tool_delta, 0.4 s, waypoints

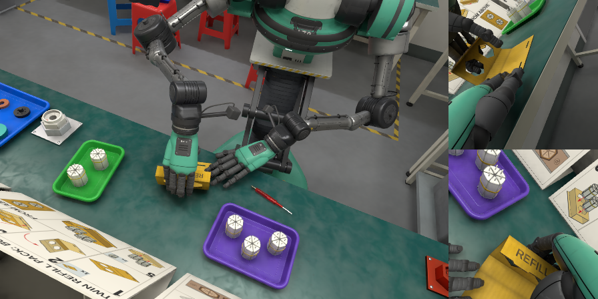R -21 624 448, 2 97 23, -7 23 -97, 80, tips 15 -1 124, 21 94 125, 4 94 125, -12 94 122, -27 93 108. L 111 705 517, -20 97 -11, 89 23 39, 30, tips 55 -104 74, 27 -143 97, 4 -154 102, -18 -145 97, -39 -121 88. Base. Camera 1470, 8 75 65, 99 -11 0

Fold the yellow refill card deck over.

R499503505502500500499t500500500i500500500m500499500r500500500l499502499 L500508515490501500485t500500500i500502502m500526521r500500500l499498497
